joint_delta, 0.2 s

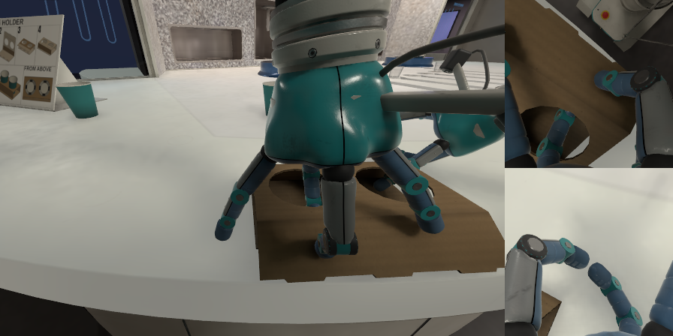R joints 36 72 -51 124 -132 35 6, 472 -226 982, 60 51 -62, -17 -67 -72, 5, tips 0 -9 111, 96 0 108, 0 9 111, -97 0 108. L joints 82 16 -73 106 -94 84 -80, 281 -58 991, -12 -13 -99, -99 8 11, 18, tips 0 16 121, 84 0 117, 0 -16 121, -85 0 117. Torso joints 508. Base. Head 0 31. Camera 164 0 1125, 85 0 -52, 0 -100 0

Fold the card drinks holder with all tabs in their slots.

R476478505503417527514499t500501500i499500501m500500500r521500514 L532494476536436505534483t500493497i497500502m500512494r504500502 E499499
